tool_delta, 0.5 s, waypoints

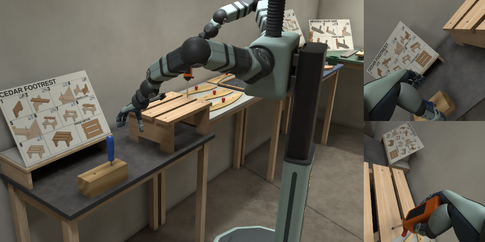R 37 493 1902, -5 100 -3, -99 -4 15, 36, tips 5 15 103, 19 61 105, 4 64 105, -10 67 102. L -183 614 1425, -1 100 0, 84 1 -55, 80, tips 12 7 104, 18 -85 105, 4 -86 105, -11 -86 102. Base. Camera 832, 1 38 92, 100 -2 0

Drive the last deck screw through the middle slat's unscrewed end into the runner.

R496497512501500501485t508537487i499480494m500488497r500495499 L500499500500500500501t500500500i500499501m500500500r500500500 B500500500
